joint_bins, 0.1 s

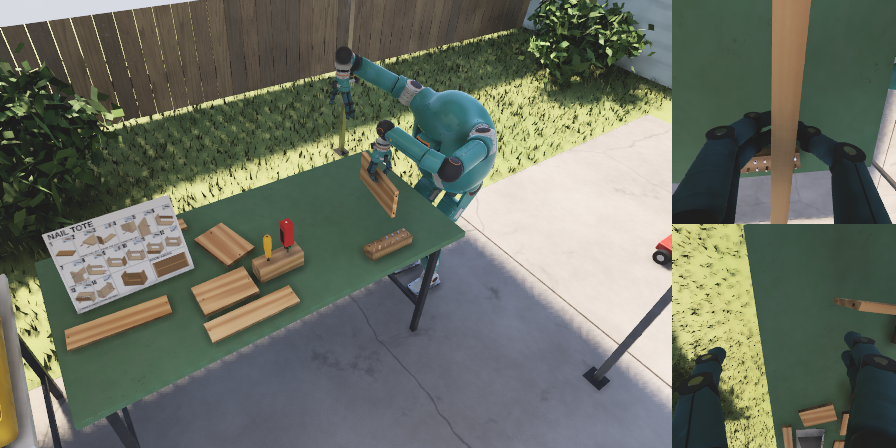R joints 123 73 -62 91 112 -115 -36, 473 -242 375, 0 0 -100, 0 100 0, 126, tips 0 -75 146, 12 74 147, -12 74 147. L joints 109 49 -64 101 97 -99 68, 471 68 200, 0 1 -100, -99 16 0, 11, tips 0 15 145, 12 -13 146, -12 -13 146. Torso joints 422. Base. Camera 1509 1234 1359, -43 -60 -68, -84 54 5

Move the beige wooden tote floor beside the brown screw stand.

128 128 128 128 128 128 128 255 128 128 128 128 128 128 128 128 128 127 118 122 119 122 134 136 1 128 128 128 128 128 128 128 128 128 128 128 128 128
